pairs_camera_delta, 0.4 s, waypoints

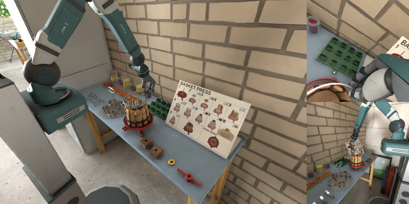R -45 -51 975, -25 87 42, 83 -3 55, 0, tips 15 39 124, 24 52 125, 7 53 125. Base. Camera 1535, -7 -83 -55

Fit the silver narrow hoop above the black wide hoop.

position x=-2 y=+9 z=+10 rotation rx=-0.2 ry=-0.1 rz=+0.1 thumb thumb_x=+3 thumb_y=+15 thumb_z=-6 index index_x=-1 index_y=-5 index_z=-2 middle middle_x=-1 middle_y=-5 middle_z=-2 | base forward=+0 left=+0 turn_left=+0.0
